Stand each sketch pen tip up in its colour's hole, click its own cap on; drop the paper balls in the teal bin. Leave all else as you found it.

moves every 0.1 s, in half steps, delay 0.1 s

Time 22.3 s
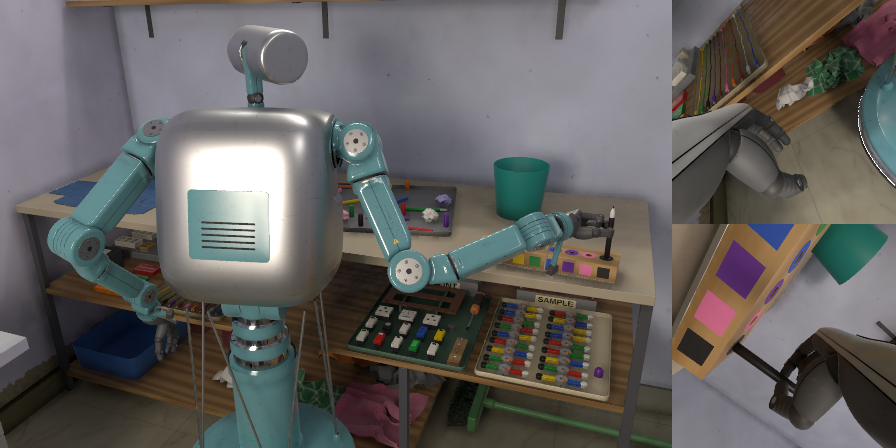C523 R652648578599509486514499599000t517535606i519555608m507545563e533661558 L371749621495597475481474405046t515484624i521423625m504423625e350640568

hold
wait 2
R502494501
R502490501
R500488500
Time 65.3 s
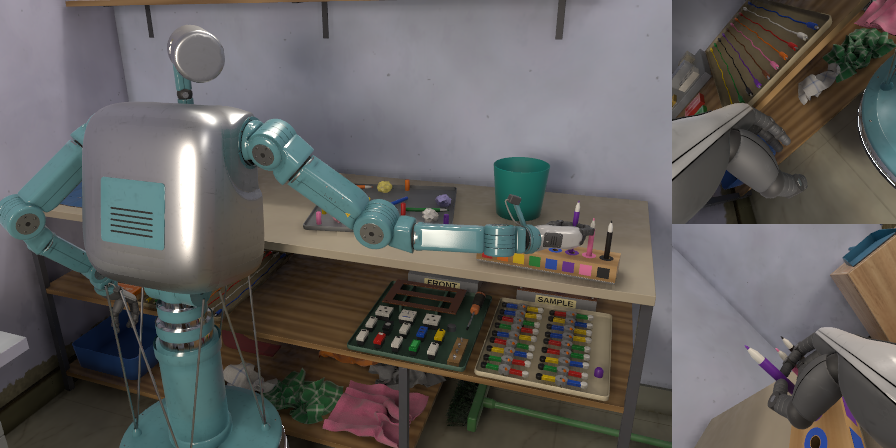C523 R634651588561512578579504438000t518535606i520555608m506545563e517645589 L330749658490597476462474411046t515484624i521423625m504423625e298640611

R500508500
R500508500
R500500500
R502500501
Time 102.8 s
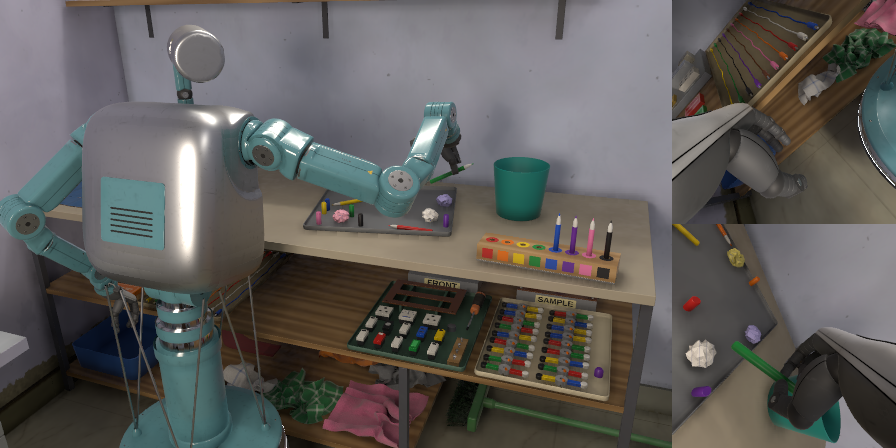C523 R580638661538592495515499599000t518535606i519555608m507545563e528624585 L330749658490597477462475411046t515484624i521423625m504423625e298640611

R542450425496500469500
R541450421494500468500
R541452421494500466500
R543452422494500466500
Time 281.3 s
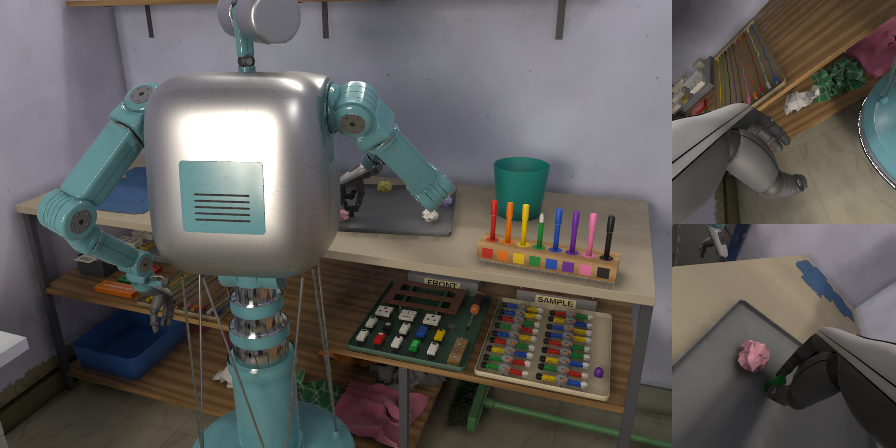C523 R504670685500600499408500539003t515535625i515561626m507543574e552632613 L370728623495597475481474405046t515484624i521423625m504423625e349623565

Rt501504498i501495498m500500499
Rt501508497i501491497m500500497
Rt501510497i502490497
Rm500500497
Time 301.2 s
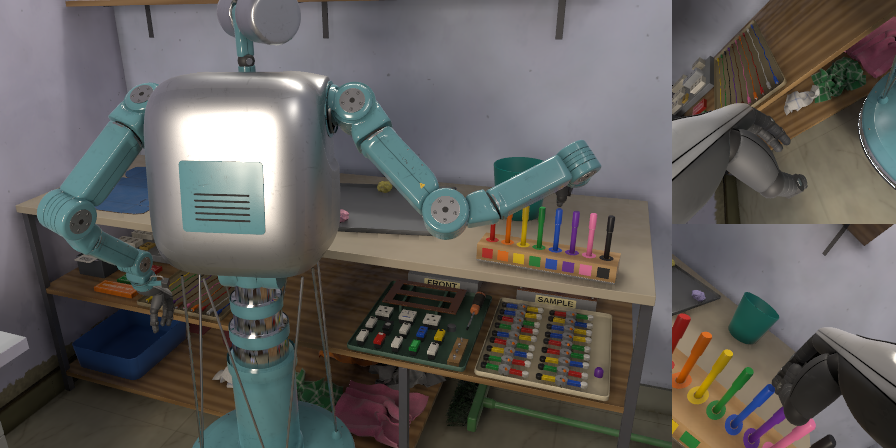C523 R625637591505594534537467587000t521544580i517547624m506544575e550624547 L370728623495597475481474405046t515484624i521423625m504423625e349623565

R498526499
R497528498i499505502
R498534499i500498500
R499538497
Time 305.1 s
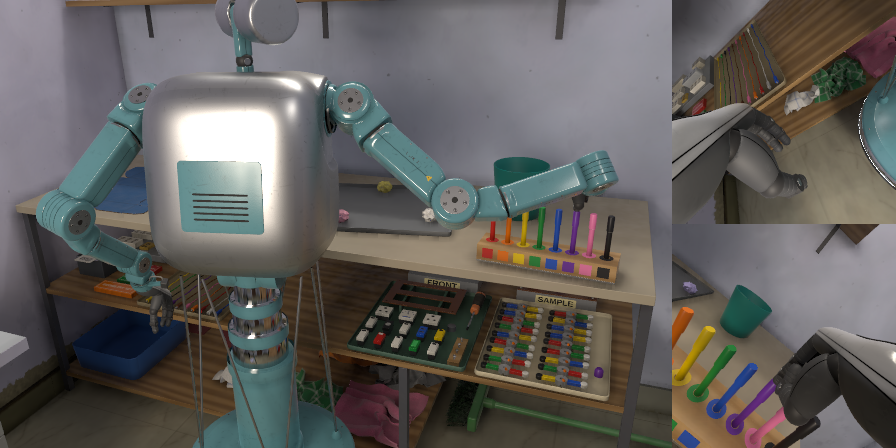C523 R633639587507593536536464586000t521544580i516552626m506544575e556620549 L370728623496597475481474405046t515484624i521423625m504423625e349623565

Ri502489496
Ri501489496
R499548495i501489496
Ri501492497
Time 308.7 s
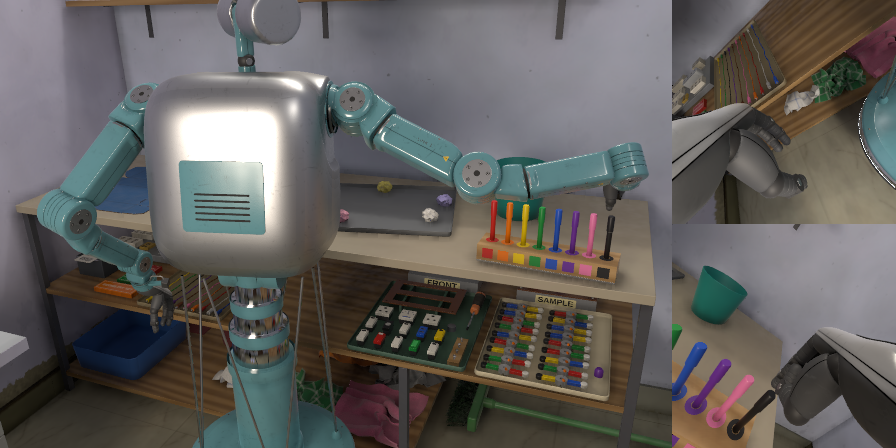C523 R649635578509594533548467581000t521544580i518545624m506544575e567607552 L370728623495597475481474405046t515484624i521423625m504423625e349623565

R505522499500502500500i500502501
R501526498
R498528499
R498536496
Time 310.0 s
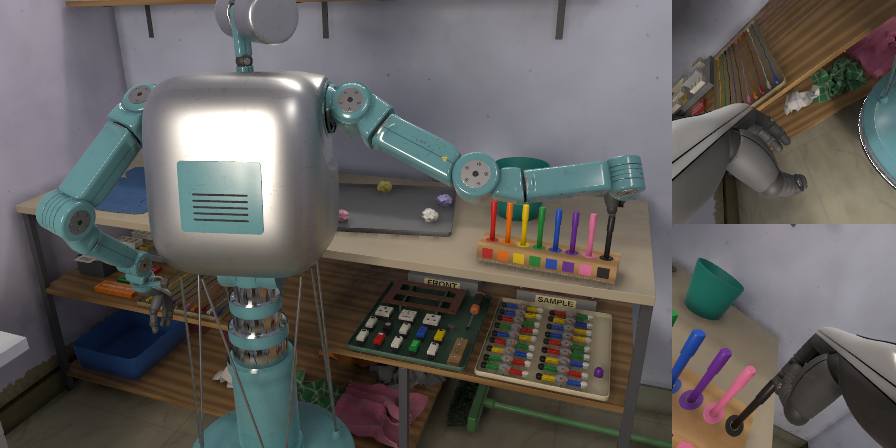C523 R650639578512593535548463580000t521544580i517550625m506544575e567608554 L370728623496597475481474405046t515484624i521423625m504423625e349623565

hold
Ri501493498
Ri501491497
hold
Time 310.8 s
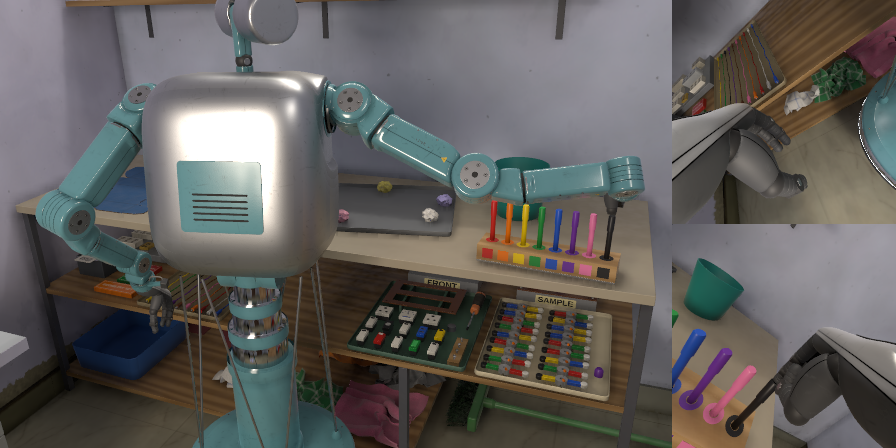C523 R650639578513593536548463579000t521544580i516554626m506544575e567608554 L370728623496597475481474405046t515484624i521423625m504423625e349623565

hold
R498540492i502486495
R498524492i503485494
R497504493i503484494
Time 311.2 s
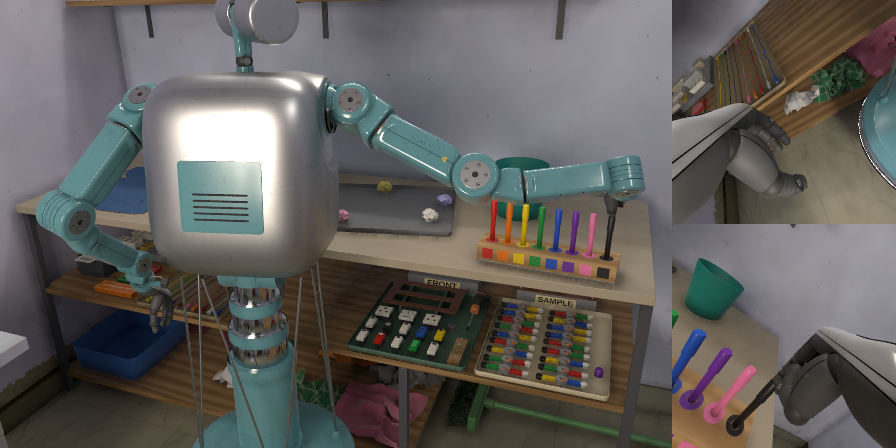C523 R650639578512593535549464580000t521544580i517551626m506544575e567608554 L370728623496597475481474405046t515484624i521423625m504423625e349623565

R498488496i503486494
R498464499
R499440502i500501501
R498444499i499506503
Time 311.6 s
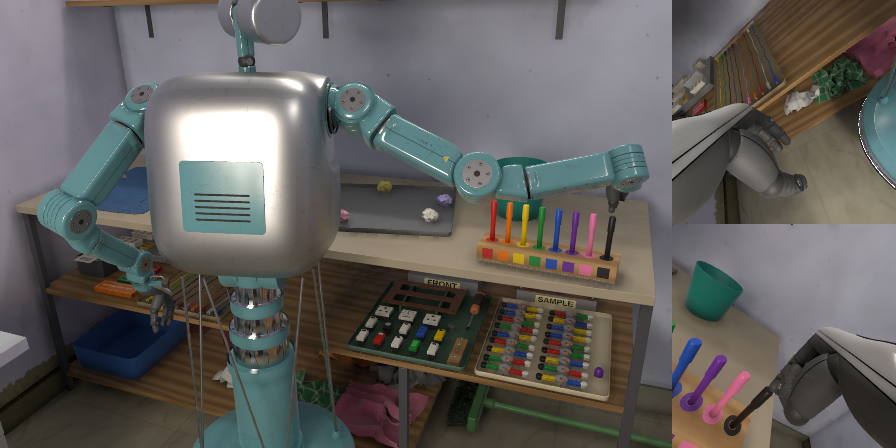C523 R649631577510594533550467580000t521544580i519538621m506544575e567606552 L370728623495597475481474405046t515484624i521423625m504423625e349623565

R500456500i499507503
R500474500
R500490500i499502501
hold
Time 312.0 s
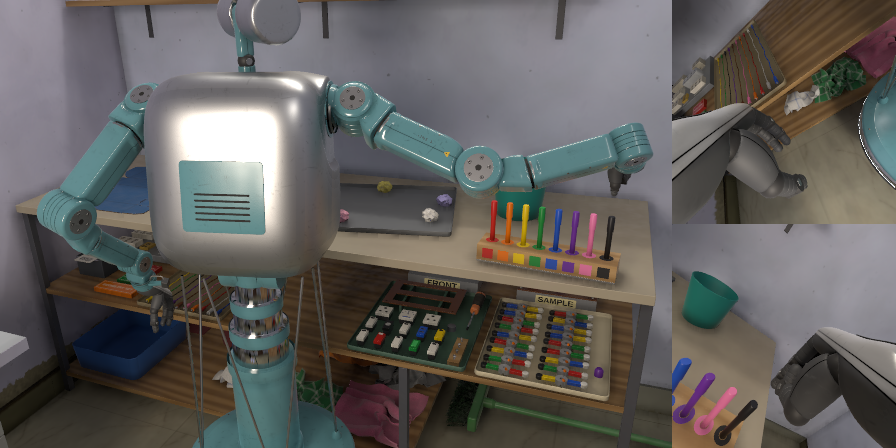C523 R649625577509594533550467580000t521544580i518545623m506544575e568603551 L370728623495597475481474405046t515484624i521423625m504423625e349623565

hold
Ri500502501
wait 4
Rt500500501i499502501
Rt499500511i499513503m500500506
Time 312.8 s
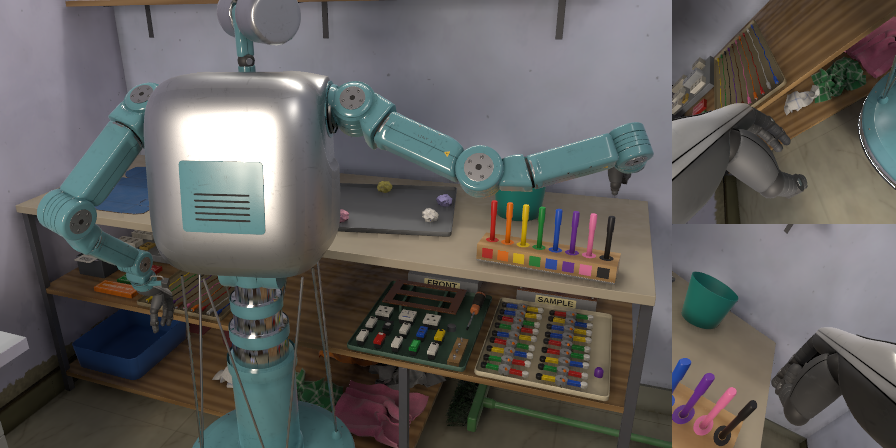C523 R649625577509594533550467580000t521544580i518547624m506544575e568603551 L370728623495597475481474405046t515484624i521423625m504423625e349623565

Rt497490531i500531504m499507526
Rt495465542i504546502m499533545
Rt495448531i504542498m501556542
Rt497456513i505527496m501549523
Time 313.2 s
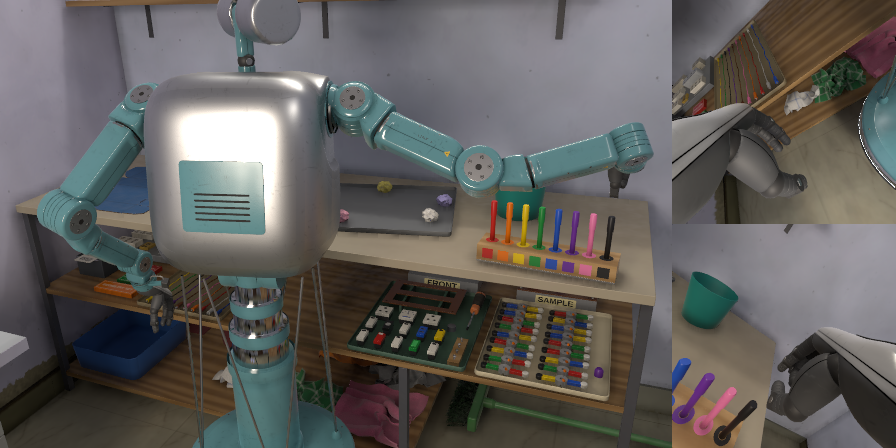C523 R649625577509594533550467580053t516515624i520592628m506572620e568603551 L370728623495597475481474405046t515484624i521423625m504423625e349623565

Ri503514496
Rt500490498i503506498m500515500
Rt500495499
Ri501501500
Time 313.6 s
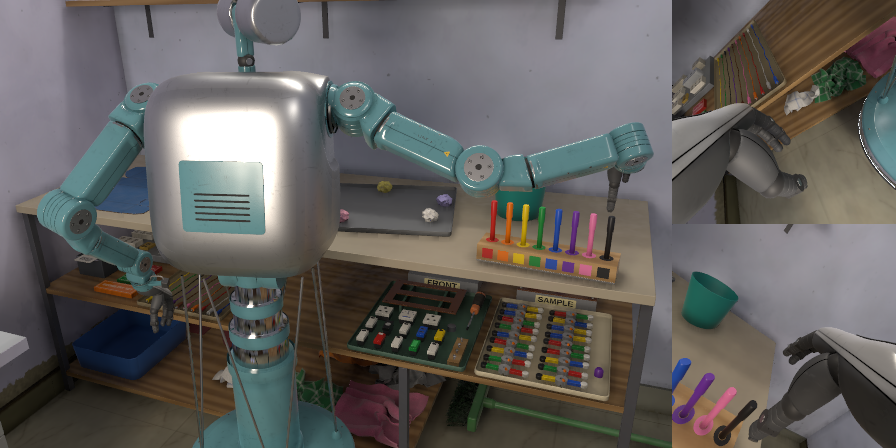C523 R649625577509594533550467580096t515490624i523605624m506603626e568603551 L370728623495597475481474405046t515484624i521423625m504423625e349623565

hold
R497502510498498499500t500508501i500491501m500495499
R484506530497492501500t500514501i500488501m500489499
R473512554497486501500t500515501i500488501m500488500
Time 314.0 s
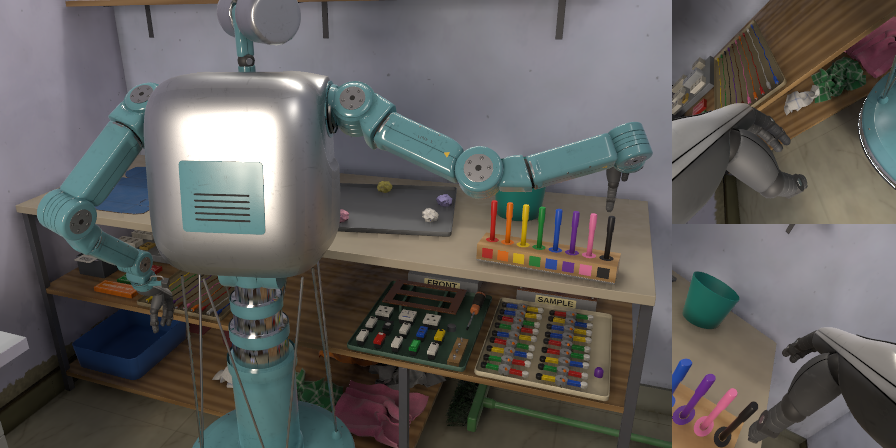C523 R649625579509594532549467581094t515493624i524600625m506603625e568604551 L370728623495597475481474405046t515484624i521423625m504423625e349623565

R461514572496480502500t500511500i500490500m500487500
R454516584495474501500t500505500i500495500m500494500
R450516591493472500500t500503500i500497500m500495500
R446516594493470500500t500504500i500501500m500499500e497518512
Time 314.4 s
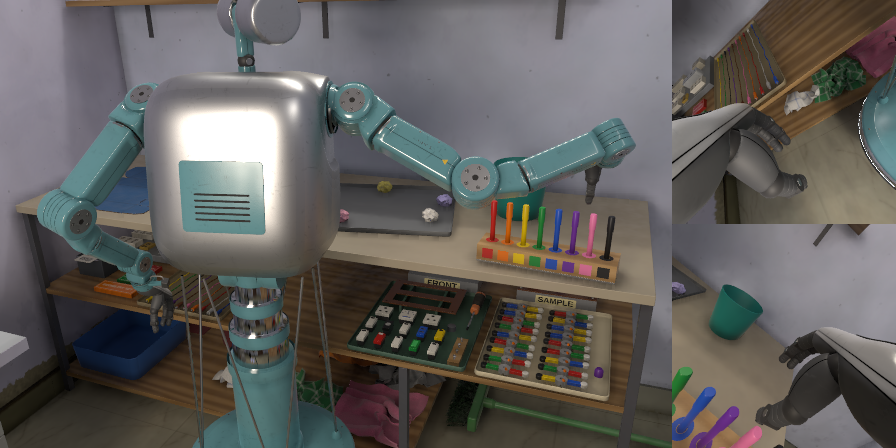C523 R640629595504596529535471589069t516506624i523589626m506590625e566610553 L370728623495597475481474405046t515484624i521423625m504423625e349623565

R443518592495468501500t500508500i500498500m500497500e502510513
R441518591495466501500t499500500i500501500m500499500
R438516589493464500500i500498500m500498500
R434516587491464499500t500496500m500499500
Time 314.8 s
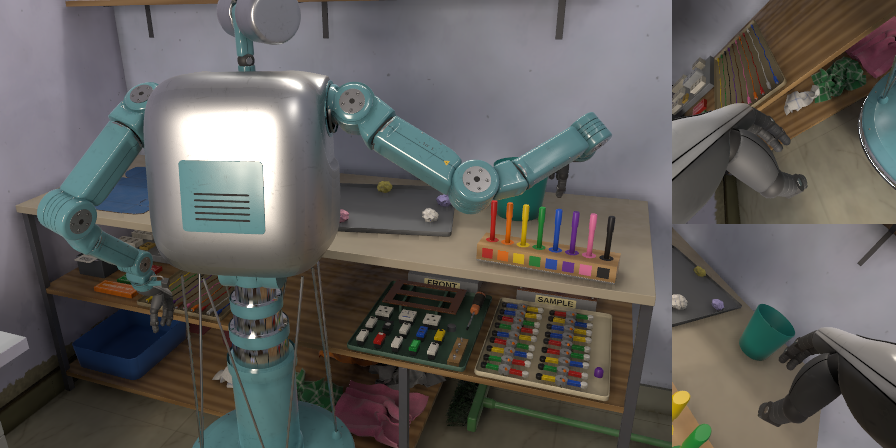C523 R625633617496597523509478597065t515509625i523589626m506588625e566613557 L370728623495597475481474405046t515484624i521423625m504423625e349623565

R431516584492464498500t500498500
R428516581494464499500
R424516576494464499500
R421516574493464496500
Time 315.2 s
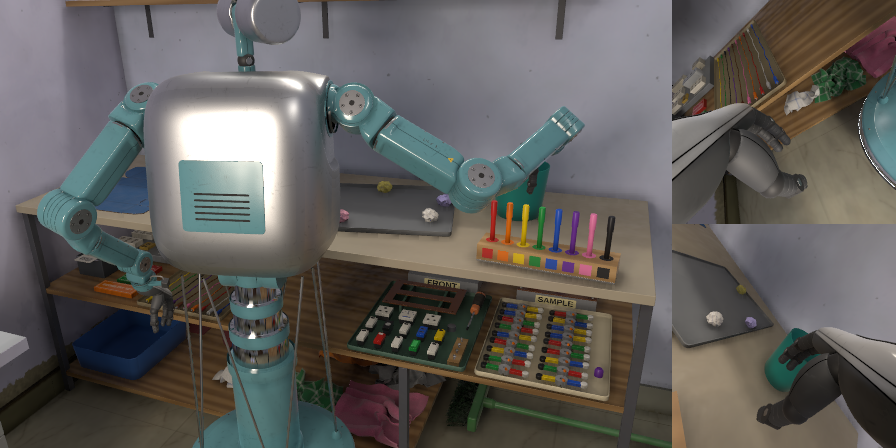C523 R612636632493598516486483598065t515507625i523587626m506587625e567614561 L370728623495597475481474405046t515484624i521423625m504423625e349623565

R419516573493464496500e515490521
R418516570493464496500
R418518567495464497500
R416518566496466495500
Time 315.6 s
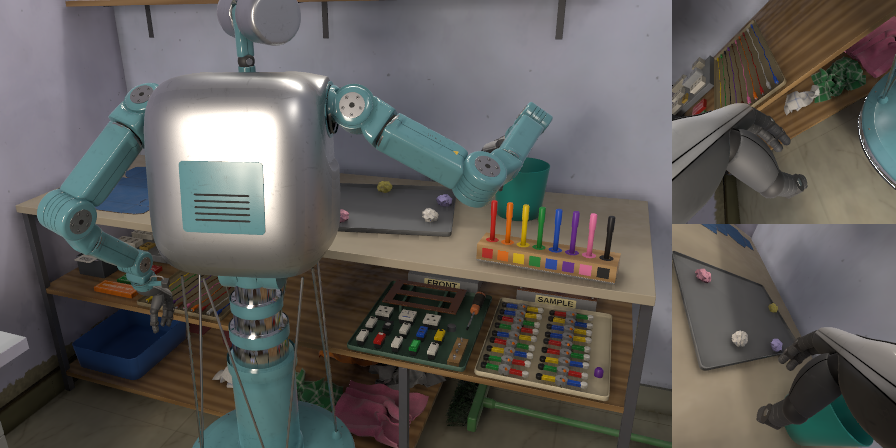C523 R592640649493599508457490590065t515507625i523587626m506587625e571611567 L370728623495597475482474405046t515484624i521423625m504423625e349623565

R415520564496468495500
R418522558496470495500
R425524551498472496500
R432528548498474496500
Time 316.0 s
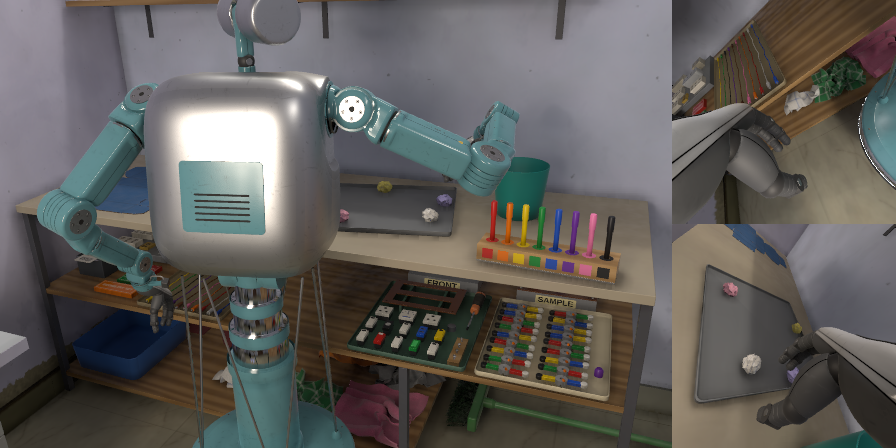C523 R576644660496600503439495579065t515507625i523587626m506587625e574609574 L370728623495597475481474405046t515484624i521423625m504423625e349623565

R436534545498476496500
R443544541499478495500
R455554532500480496500
R472556520499484497500
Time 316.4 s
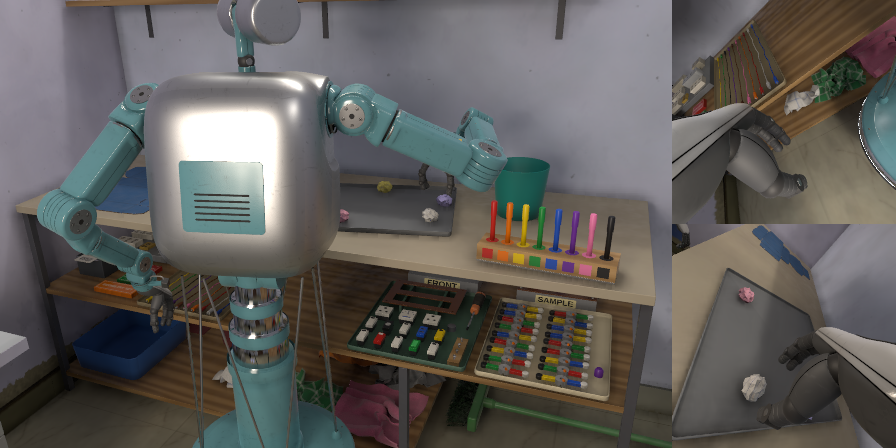C523 R563653669499600500426499567065t515507625i523587626m506587625e575610584 L370728623495597475481474405046t515484624i521423625m504423625e349623565

R485552510498490499500
R493538503500494500500
R498518499
hold
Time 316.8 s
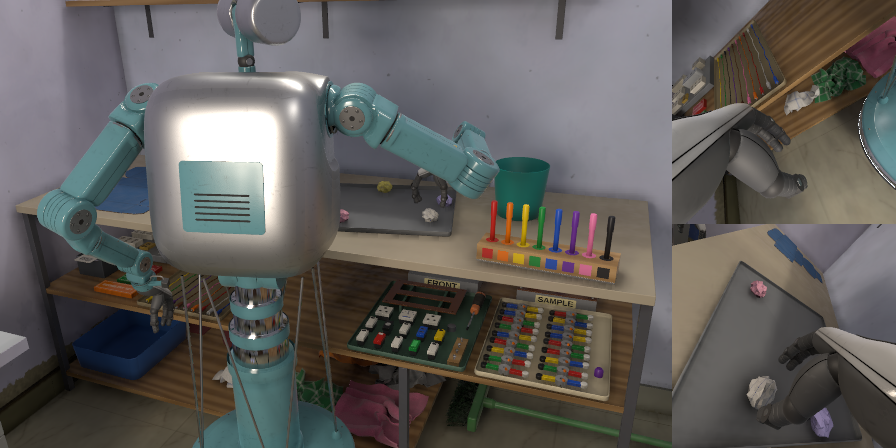C523 R560663671500600500421500562065t515507625i523587626m506587625e572616589 L370728623495597475481474405046t515484624i521423625m504423625e349623565

R500500500
hold
R500506500
R501520498
R501532498t500504500i500496500m500495500
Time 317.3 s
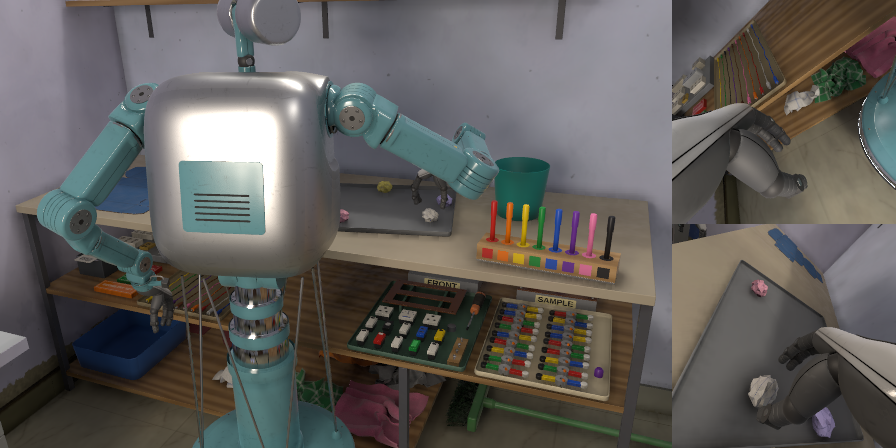C523 R560664671500600500421500562065t515507625i523587626m506587625e572616589 L370728623495597475481474405046t515484624i521423625m504423625e349623565

R500534500
R500528500501500498500t500504500i500496500m500495500
R500520500t500504500i500496500m500495500
R500512500t500504500i500495500m500495500
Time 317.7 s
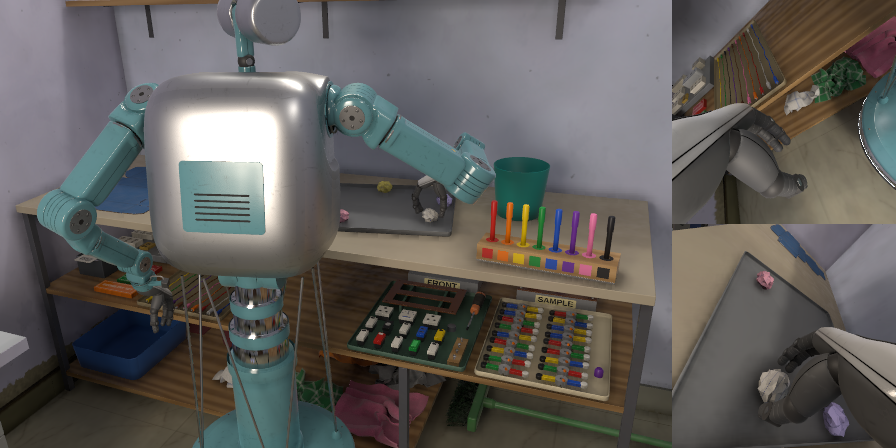C523 R560670671500600500421500562057t515511625i523583626m506582625e570619589 L370728623495597475481474405046t515484624i521423625m504423625e349623565

R500508500t500504500m500495500
Rt500504500i500495500m500495500
Rt500504500i500495500m500495500
R500500500t500499500i500495500m501500500
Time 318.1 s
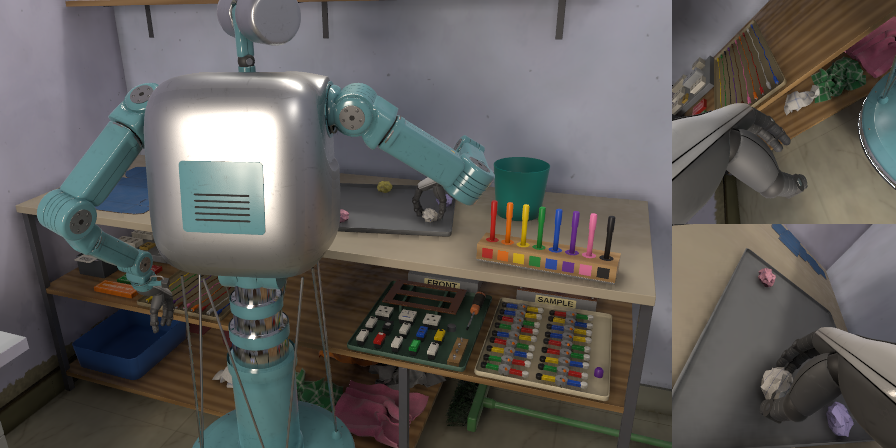C523 R560672671500600500421500562047t515515625i523577626m506576625e570620589 L370728623495597475481474405046t515484624i521423625m504423625e349623565

Rt500499500i500494500
Ri500494500m500501500
Rt500501500i500499500m500499500
Rt500507499i500499499m500497499
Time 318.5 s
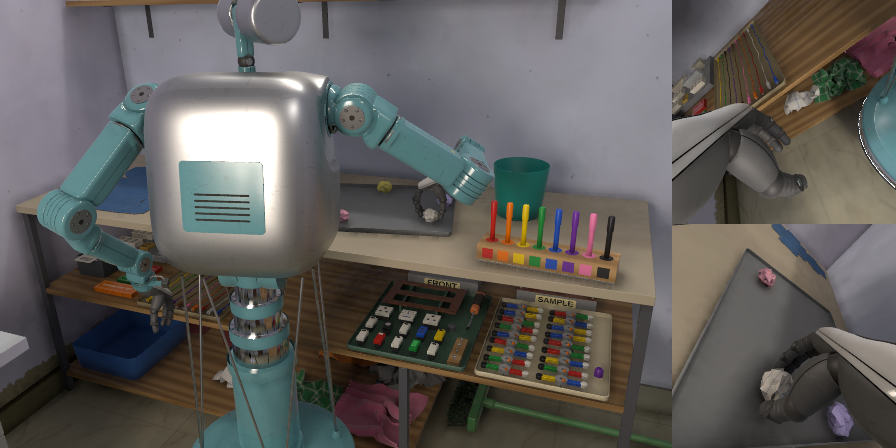C523 R560672671500600500421500562046t515513625i524572626m507576625e570620589 L370728623495597475481474405046t515484624i521423625m504423625e349623565

Rt501511499i500498499m500496499
Rt501512499i500495499m500495499
R500490500
R500468500t500510499i499493499m500494499
R504444500502506501500t500510499i499493499m499494499
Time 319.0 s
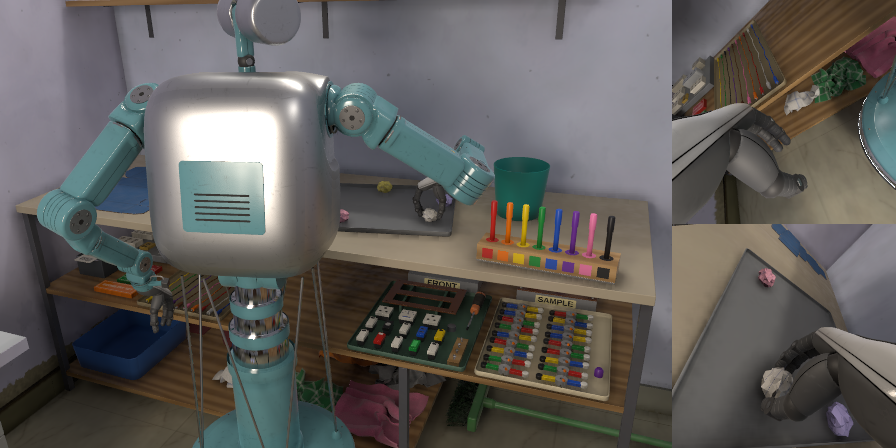C523 R560671671500600500421500562041t515517624i524572625m507574625e570619589 L370728623495597475481474405046t515484624i521423625m504423625e349623565

R511426502502516504500i499493499
R524416503505524508500t501507499i500496499m500497499
R541414506507530509500
R556422508509532508500
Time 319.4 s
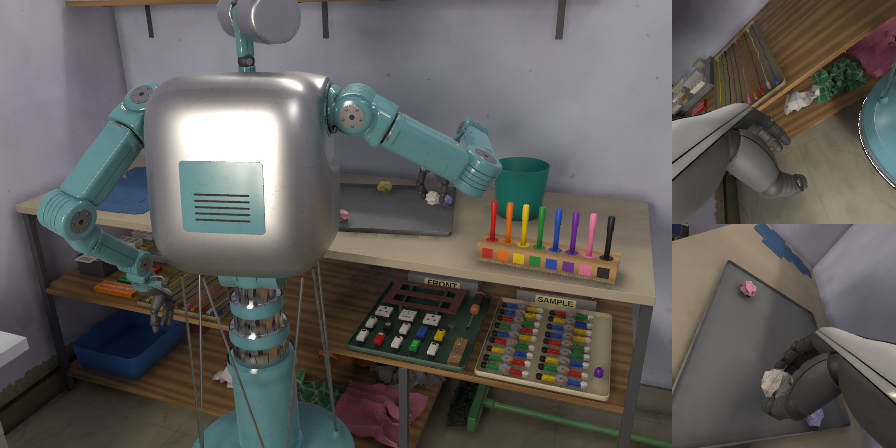C523 R563656671498600503428497570039t515518624i524570625m506573625e573613586 L370728623495597475481474405046t515484624i521423625m504423625e349623565

R567434510509532508500m500497500
R573448511509532508500
R579458512510534506500
R581462513511534504500
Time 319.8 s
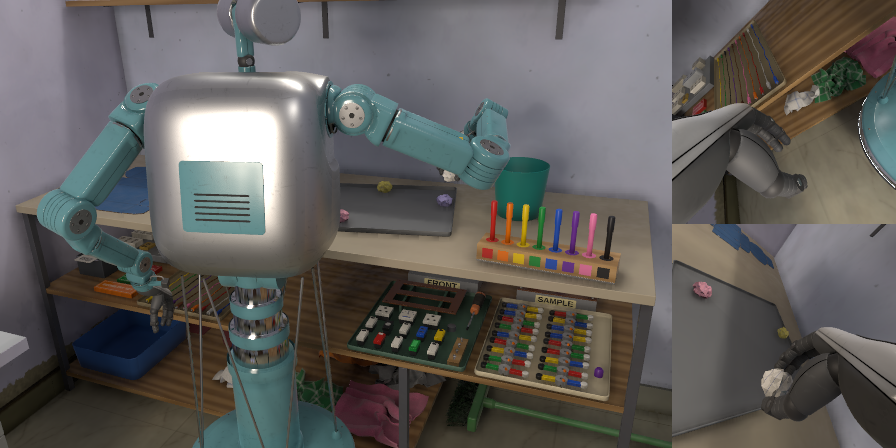C523 R576641674493599510448488584038t516518624i524570625m507573625e576608583 L370728623495597475481474405046t515484624i521423625m504423625e349623565

R580466511511532504500
R581468513511532504500
R581468513511532502500
R583468513512534500500
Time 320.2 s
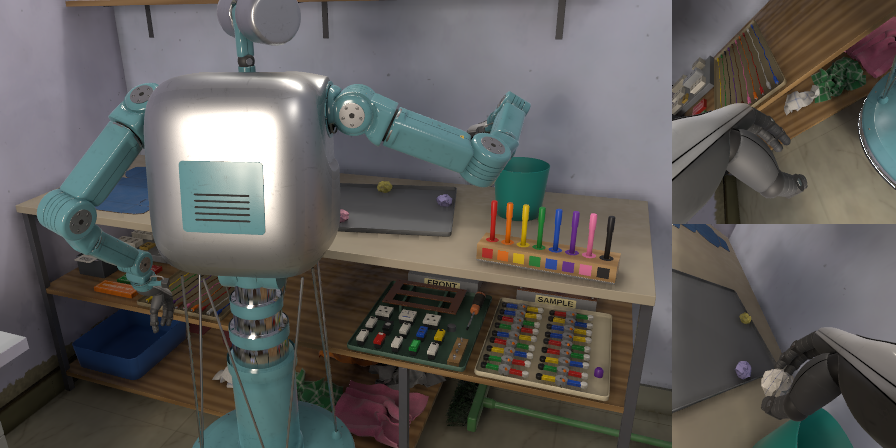C523 R594634676493598520470478593038t516519624i524570625m507572625e577606583 L370728623495597475481474405046t515484624i521423625m504423625e349623565

R584470511512534500500
R586474512513532501500
R589480516512532500500t500507499i499496500m500497499
R580496515510528499500t500508499i499495500m500496499
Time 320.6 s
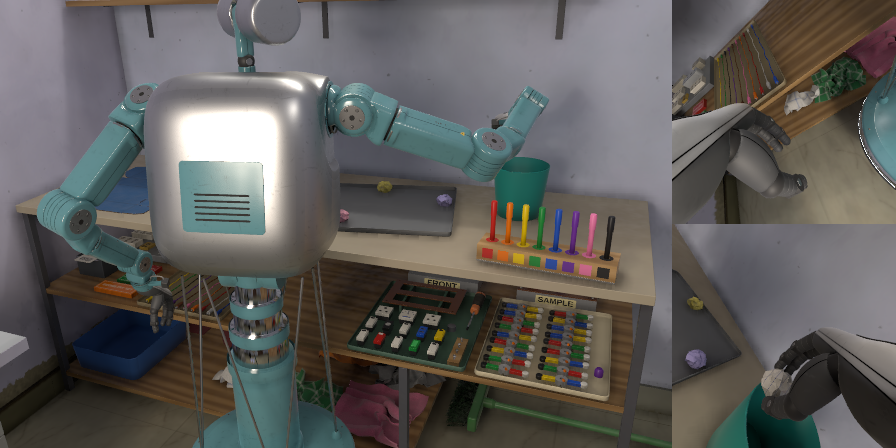C523 R615626680499595531497469595038t516519624i524570625m507572625e578604587 L370728623495597475481474405046t515484624i521423625m504423625e349623565

R562520509508524498500t500509499
R539540505505518499500t500505499i500497499m500498499
R517544503504512498500t500501500i500500499m499500500
R503536502503506499500t500499500i500501500m500501500
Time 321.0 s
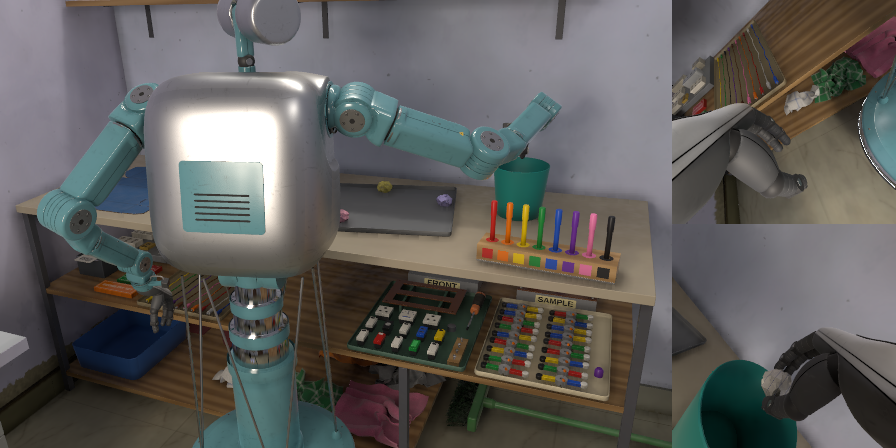C523 R626630682504593536511464593037t515519624i524570626m507572625e577605590 L370728623495597475481474405046t515484624i521423625m504423625e349623565

R500520500t500498500i500502500m500502500
R500510500t500497500i500503500m500503500
R500506500t500497500i500503500m500503500
Rt500493500i500510500m500508500
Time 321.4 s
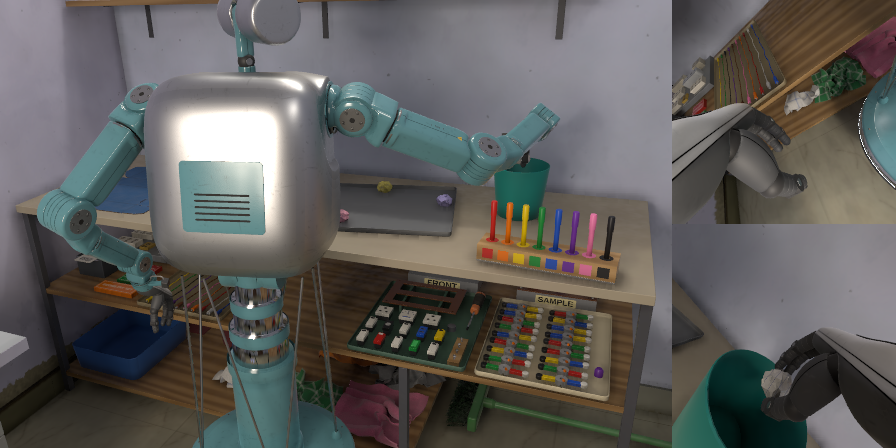C523 R627635682505593537513463592043t515516624i524573625m507575625e576608590 L370728623495597475481474405046t515484624i521423625m504423625e349623565

Rt500490500i500514500m500512500
Rt500492500
hold
hold
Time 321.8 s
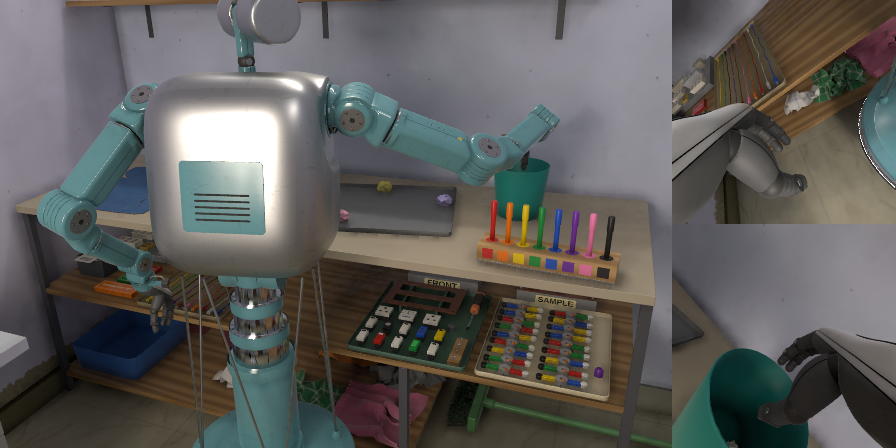C523 R627635682505593537513463592064t515507624i524586625m507586625e576609590 L370728623495597475481474405046t515484624i521423625m504423625e349623565

hold
hold
hold
R497478501498498499500e508482495
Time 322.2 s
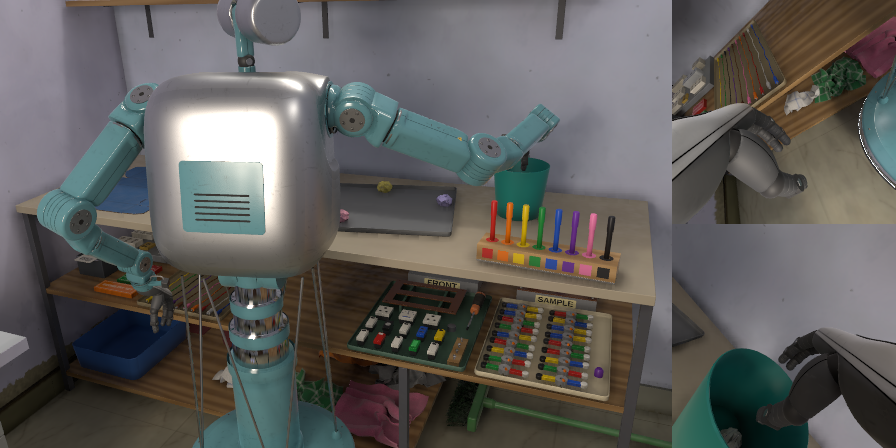C523 R627635682505593537513463592066t515506624i524587625m507587625e576608590 L370728623495597475481474405046t515484624i521423625m504423625e349623565

R491454504496496500500
R468446514489492503500
R442458523483490501500
R423484531480488502500
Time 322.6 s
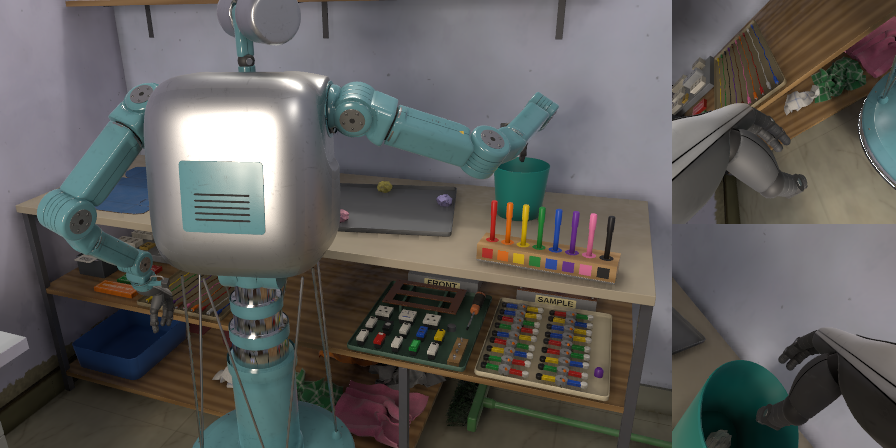C523 R624628683504594533510467594066t515506624i524587625m507587625e578603590 L370728623495597475481474405046t515484624i521423625m504423625e349623565

R412510534478486501500
R407524535480484502500
R406530537481486500500
R408534536484488500500
